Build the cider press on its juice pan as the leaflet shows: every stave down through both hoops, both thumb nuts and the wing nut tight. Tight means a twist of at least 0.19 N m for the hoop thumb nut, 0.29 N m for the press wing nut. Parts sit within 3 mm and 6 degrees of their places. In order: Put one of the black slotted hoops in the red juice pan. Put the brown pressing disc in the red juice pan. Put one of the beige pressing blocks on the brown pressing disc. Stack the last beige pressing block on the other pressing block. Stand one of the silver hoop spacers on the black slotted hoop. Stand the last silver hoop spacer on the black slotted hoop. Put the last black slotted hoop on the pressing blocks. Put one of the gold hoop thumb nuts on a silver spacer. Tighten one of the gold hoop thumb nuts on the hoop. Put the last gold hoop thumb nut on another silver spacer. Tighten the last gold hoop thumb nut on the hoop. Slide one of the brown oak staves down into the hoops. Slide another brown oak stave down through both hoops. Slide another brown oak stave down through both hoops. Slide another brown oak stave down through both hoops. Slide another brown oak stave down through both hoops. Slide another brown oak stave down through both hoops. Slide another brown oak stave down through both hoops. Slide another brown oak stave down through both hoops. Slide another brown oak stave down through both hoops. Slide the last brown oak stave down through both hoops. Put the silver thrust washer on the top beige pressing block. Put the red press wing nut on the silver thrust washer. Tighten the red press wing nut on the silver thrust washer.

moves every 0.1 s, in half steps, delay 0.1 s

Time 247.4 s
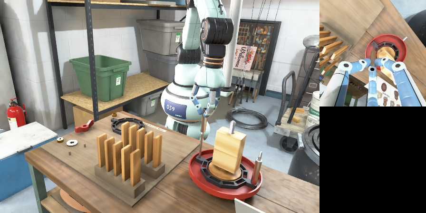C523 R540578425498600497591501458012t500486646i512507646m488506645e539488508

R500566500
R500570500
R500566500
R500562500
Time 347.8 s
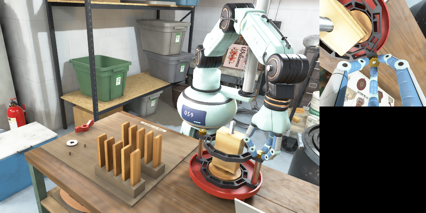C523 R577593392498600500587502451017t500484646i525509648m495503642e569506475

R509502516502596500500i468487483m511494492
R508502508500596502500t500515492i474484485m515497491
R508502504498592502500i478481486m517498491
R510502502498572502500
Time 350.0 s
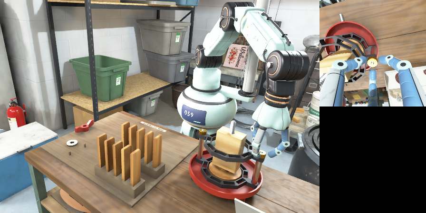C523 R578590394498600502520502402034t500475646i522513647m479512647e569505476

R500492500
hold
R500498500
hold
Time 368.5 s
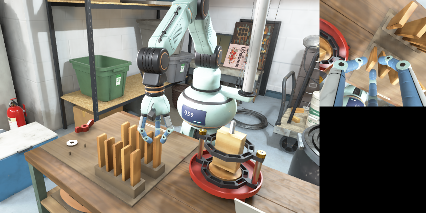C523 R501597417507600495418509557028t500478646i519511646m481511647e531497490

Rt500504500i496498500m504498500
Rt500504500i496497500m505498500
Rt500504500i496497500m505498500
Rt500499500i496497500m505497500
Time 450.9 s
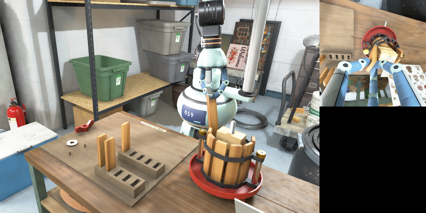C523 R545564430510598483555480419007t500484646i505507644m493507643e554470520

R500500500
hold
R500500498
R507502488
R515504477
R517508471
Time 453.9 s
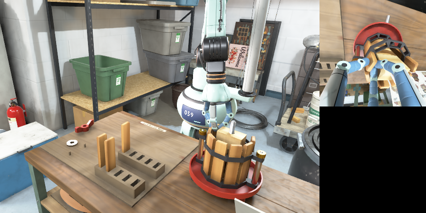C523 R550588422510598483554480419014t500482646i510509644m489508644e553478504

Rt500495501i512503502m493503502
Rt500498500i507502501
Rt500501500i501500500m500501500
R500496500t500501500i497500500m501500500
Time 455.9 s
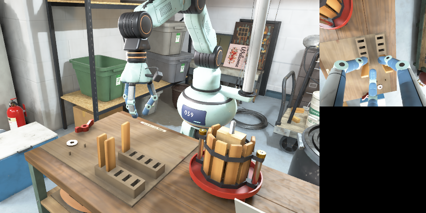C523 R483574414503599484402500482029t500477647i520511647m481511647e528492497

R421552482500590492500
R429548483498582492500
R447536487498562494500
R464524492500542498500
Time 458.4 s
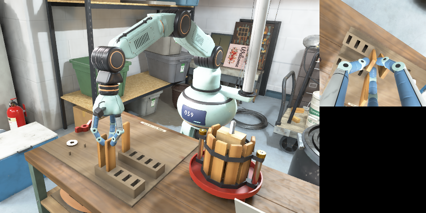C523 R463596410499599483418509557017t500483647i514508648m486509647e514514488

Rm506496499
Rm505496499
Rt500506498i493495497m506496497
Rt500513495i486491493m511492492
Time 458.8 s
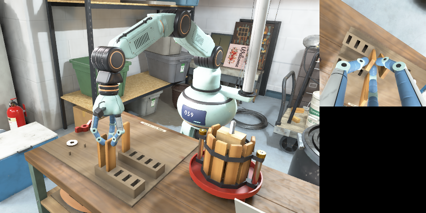C523 R463597410499599483418509557015t500481647i514508646m491506647e514514488

Rt500517492i481489489m516489488
Ri486490490m514489488
Ri488490491m514488489
Ri487490490m513489490
Ri487490491m514489490
hold
R500496500
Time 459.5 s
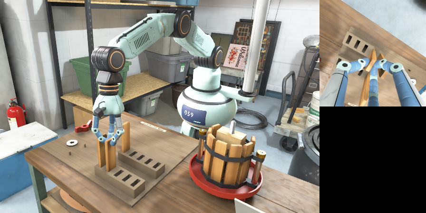C523 R463597410499599483418509557006t500483646i506506644m495506645e514514488

R500478500
R500454500
R502436500
R508428500500496500500
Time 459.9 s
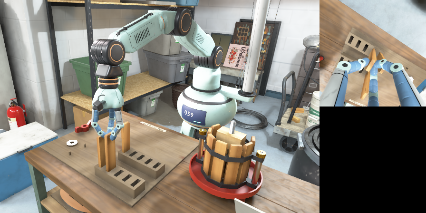C523 R463588410499599483418509557006t500483646i506506644m495506645e515511489

R532428504502484500500
R560428509504472502500
R582432512504462502500
R597432513504456500500
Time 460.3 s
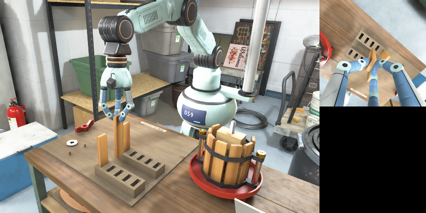C523 R472574411500599485411507545006t500483646i506506644m495506645e520503492

R601434515506452498500
R603436515506450498500
R605440515504450498500
R607444515504450498500
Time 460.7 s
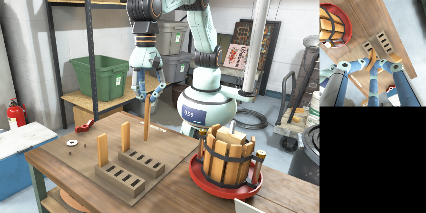C523 R495560415504599488401505510006t500483646i506506644m495506645e531489498

R609448515502448496500
R611454515502448496500
R613462518502446496500
R615468518500444494500
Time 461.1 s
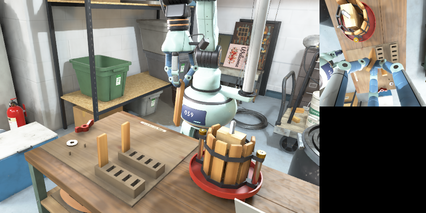C523 R523548420509599493406506466006t500483646i506506644m495506645e545478506

R617476516500446494500
R620488512500448494500
R620506506498454494500
R614526502498462496500
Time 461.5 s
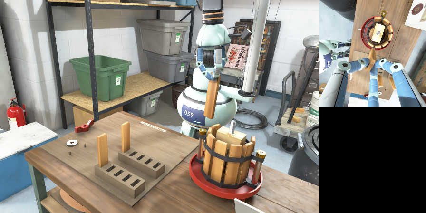C523 R548546423514599497426508433006t500483646i506506644m495506645e554474510

R600542495498474496500
R579550490498484496500
R555544491498492498500
R532534492
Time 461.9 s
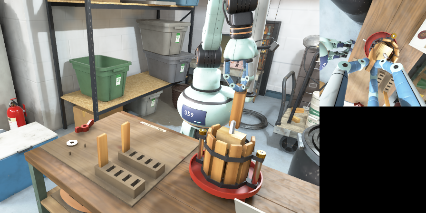C523 R566554422516599498437509423006t500483646i506506644m495506645e558475509

R516518497
hold
R500498500
hold
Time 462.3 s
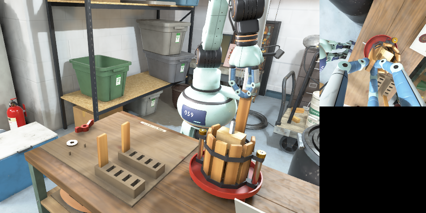C523 R569558422516599498437509423006t500483646i506506644m495506645e560475507

R498502498
R496512500498498500500
R496520502
R496522502
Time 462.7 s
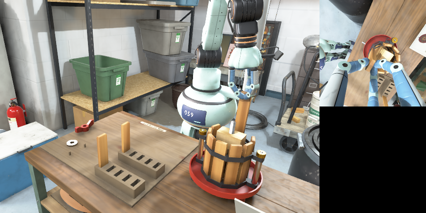C523 R568560422516599497437508422006t500483646i506506644m495506645e559475507

R498520500
R500512500
R500504500
hold
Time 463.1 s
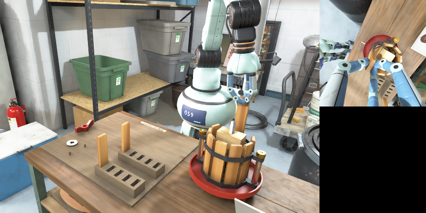C523 R568563422516599497437508422006t500483646i506506644m495506645e559476507

hold
R500520500
R500542502
R500558502
R500564500
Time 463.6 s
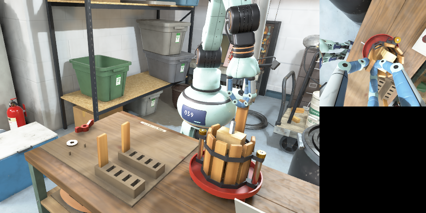C523 R568567422516599497438508422006t500483646i506506644m495506645e559477505

R502564500
R502562502
R500548502t500515493
R500536502
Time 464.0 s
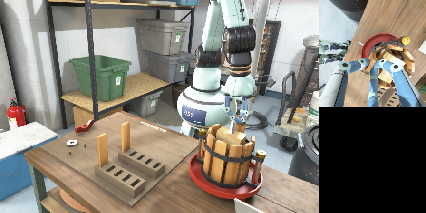C523 R568581422516599497438508422006t500483646i506506644m495506645e559480501

R500528500498500502500
R500524500
R500514502500500500500
R500504500
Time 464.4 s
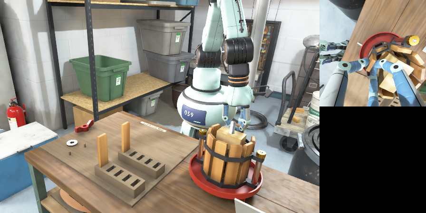C523 R568588422516599496438507422006t500483646i506506644m495506645e559481498

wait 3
Rt500508496i493494495m508494494
Rt500501500i499499500m501499500
Rt500498500i502501500m498501500
Rt500496500i503502500m497502500
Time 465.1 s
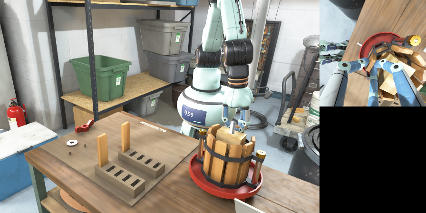C523 R568589422516599497437507422008t500482647i507506645m494507645e559482498

Rt500493499i508504500m490505500
Rt500494500i510504502m487505501
Rt500499500m490503501
hold
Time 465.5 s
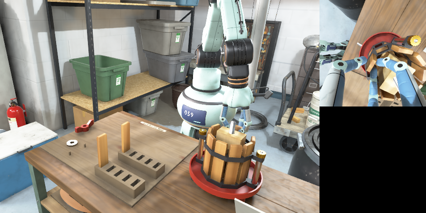C523 R568589422516599497437507422027t500475646i517511646m483511646e559482498

Ri503501500
Ri502500500
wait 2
R498480500
R494458502500498500500
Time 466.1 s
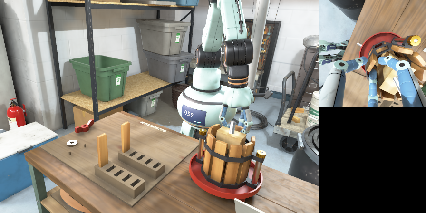C523 R568589422516599497437507422029t500477646i519511646m481512646e559482498

R482440505500492502500
R466432508498484502500
R437442513498474504500
R409456520498464506500
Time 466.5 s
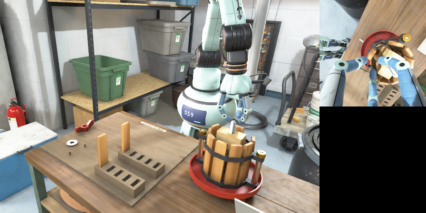C523 R564577423515599496443506418029t500477646i519511646m481512646e558478503

R393476523498456508500
R387492527498452508500
R385502526498450508500
R383506524498448508500
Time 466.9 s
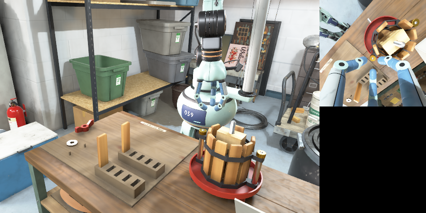C523 R542571428511599498470501404029t500477646i519511646m481512646e551476508

R383512522500446510500
R383518520500442510500
R383522518502440510500
R383528516502438510500
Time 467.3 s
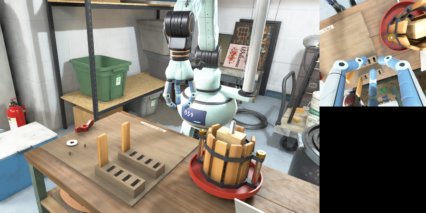C523 R516573432506600500511499401029t500477646i519511646m481512646e543478507

R387534513502436508500
R387538511504434508500
R395542509506438508500
R408540508506444508500
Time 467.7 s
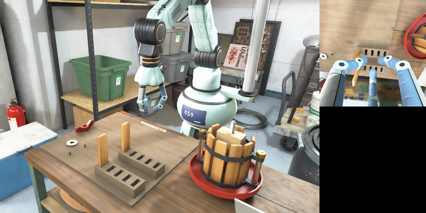C523 R490579435499600503556503417029t500477646i519511646m481512646e532485503

R430532505504456506500
R456520502502470504500
R480510501
R496504500500496502500
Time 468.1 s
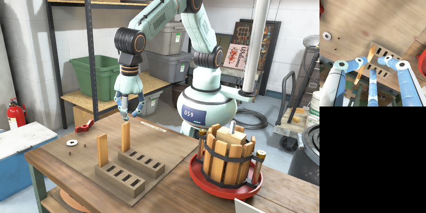C523 R474586436494600505580508441029t500477646i519511646m481512646e524492499

hold
hold
R500522498t500496500i504503500m495502500
R500542498
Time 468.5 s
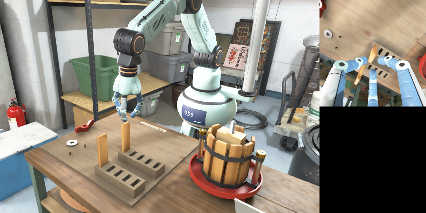C523 R474587436493600505581508442029t500477646i519511646m481512646e524492499

R500546498
R502540500
R502524500
R500508500
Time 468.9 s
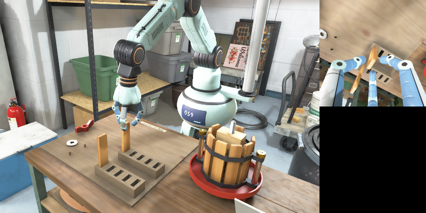C523 R474596436493600505581508442038t500473646i523514646m477514646e522496497

hold
hold
Rt500504500i497498500m503498500
hold
Rt500504500i497498500m503498500
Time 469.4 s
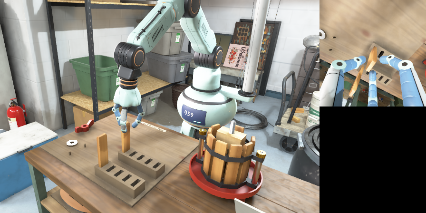C523 R474597436493600505581508442037t500474646i523513646m477513646e522496497

Rt500504500i496498500m504498500
Rt500504500i496498500
Rt500504500i496498500m504498500
Rt500504500i496498500m504498500
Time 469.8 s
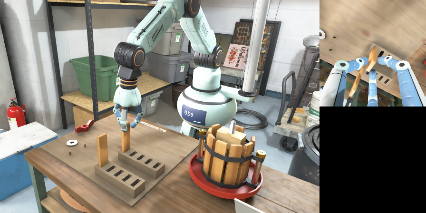C523 R474597436493600505581508442026t500480646i518511646m481511646e522496497

Rt500504500i496498500
Rt500504500i496497500m504498500
Rt500499500i496497500m504498500
Rt500499500i496497500m499500500
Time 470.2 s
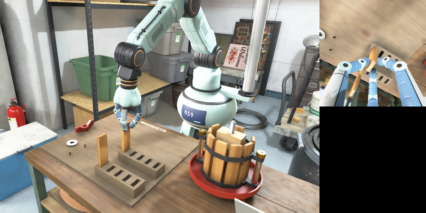C523 R474597436493600505581508442018t500483647i514509647m485509646e522496497

Ri495496500
Rt500504498i497497498m503497498
Rt500510496i491494494m511493495
Rt500516492i485490489m518489490
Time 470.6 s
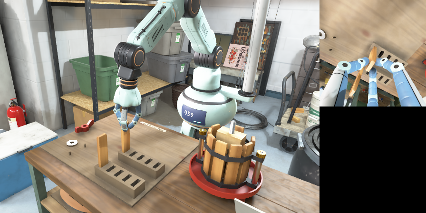C523 R474597436493600505581508442016t500482647i511507647m485509646e522496497

Rt500517492i485489490m516490491
Ri487490491m513490492
Rt500515493
hold
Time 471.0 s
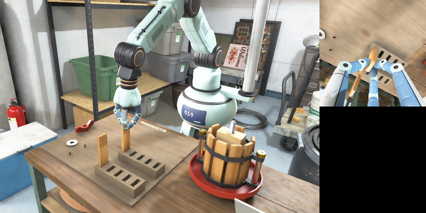C523 R474597436493600505581508442007t500484646i506507644m494507644e522496497

hold
R500478500
R500452500
R504424498500498500500
R514404497500496500500
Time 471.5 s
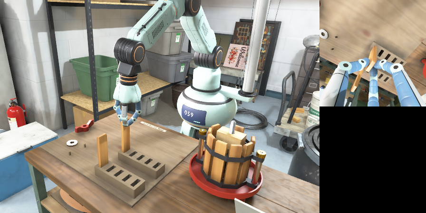C523 R474592436493600505581508442007t500484646i505507644m494507644e523494498

R541402490500490500500
R567412483500484500500
R587430480500478498500
R599438477500476498500
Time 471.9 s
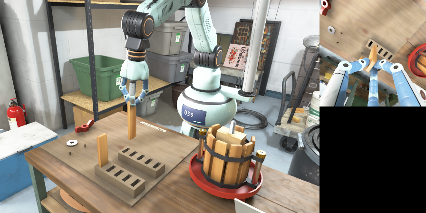C523 R485569433492600503586508450007t500484646i505507644m494507644e534484504

R603444477500476498500
R603446475500474498500
R603448475500474500500
R605448475500474500500
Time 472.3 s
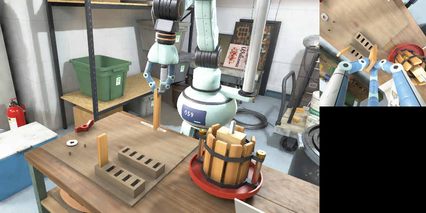C523 R507557429492600502594508468007t500484646i505507644m494507644e545478507

R605450477500474498500
R605450475502474498500
R607454475502474498500
R609456475500472498500
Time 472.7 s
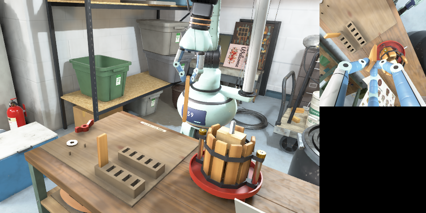C523 R531546424492600501599508487007t500484646i505507644m494507644e553476508

R609460475500472500500
R607464473500474500500
R609478473500474498500t500515492i489489491m511490491
R605498475500474498500
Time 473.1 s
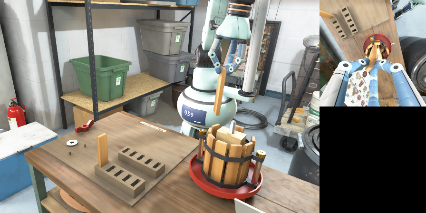C523 R552538419491600499599509506007t500484646i505507644m494507644e560476506

R591530478500478500500
R571556483500482500500
R543570490500488498500
R522572495
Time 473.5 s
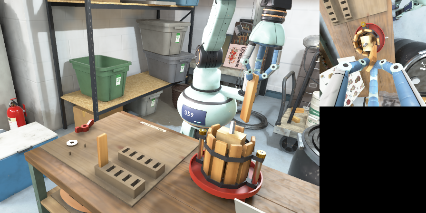C523 R574546415491600498597509524007t500484646i506507644m494507644e568479501

R510560498
R504542500
R500522500
R498506500500498500500
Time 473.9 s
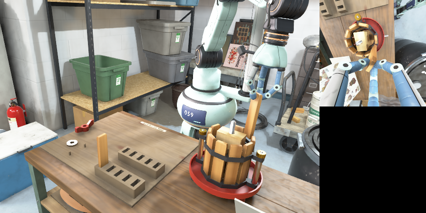C523 R576558414492600498597508524007t500484646i506507644m494507644e568480500

hold
hold
R504510502498500500500
R506520504496498500500
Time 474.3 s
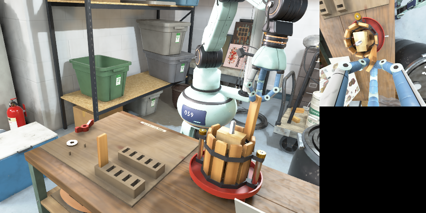C523 R576558414492600498596508525007t500484646i506507644m494507644e568480500

R504522504
R500518502
R500512500
hold
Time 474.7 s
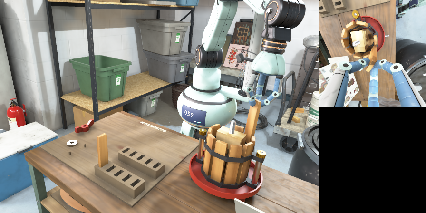C523 R576562415492600496596509526007t500484646i506507644m494507644e568480500

hold
hold
R500524500
R498550500500500498500
